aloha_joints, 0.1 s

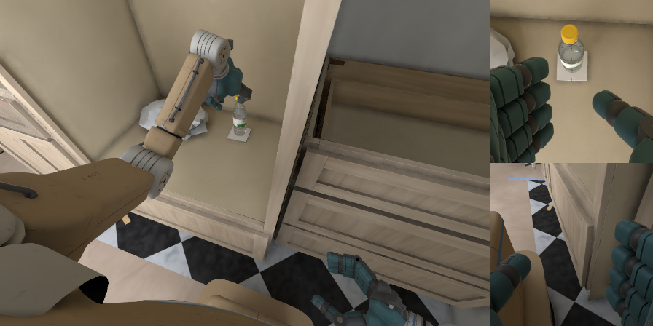R joints -17 22 91 96 -74 -15, 298 -168 61, 24 91 -35, 97 -26 0, 92, tips 0 -61 180, 43 57 183, 14 57 183, -14 57 183, -43 57 183. L joints 43 21 88 14 -93 104, 726 300 306, 53 7 -84, 9 -100 -3, 47, tips 0 38 180, 43 -35 183, 14 -35 183, -14 -35 183, -43 -35 183. Torso joints 370. Camera 115 25 755, 59 21 -78, 34 -94 0
[0.746, 0.370, 1.537, 0.237, -1.630, 1.817, 0.30, 0.000, 0.038, 0.180, 0.043, -0.035, 0.183, 0.014, -0.035, 0.183, -0.014, -0.035, 0.183, -0.043, -0.035, 0.183, -0.300, 0.380, 1.593, 1.679, -1.298, -0.269, 0.59, 0.000, -0.061, 0.180, 0.043, 0.057, 0.183, 0.014, 0.057, 0.183, -0.014, 0.057, 0.183, -0.043, 0.057, 0.183, 0.370]

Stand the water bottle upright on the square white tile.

[0.745, 0.374, 1.547, 0.246, -1.648, 1.819, 0.30, 0.000, 0.038, 0.180, 0.043, -0.034, 0.183, 0.014, -0.036, 0.183, -0.014, -0.035, 0.183, -0.043, -0.034, 0.183, -0.299, 0.380, 1.593, 1.678, -1.297, -0.268, 0.59, 0.000, -0.060, 0.180, 0.043, 0.057, 0.183, 0.014, 0.057, 0.183, -0.014, 0.057, 0.183, -0.043, 0.057, 0.183, 0.370]
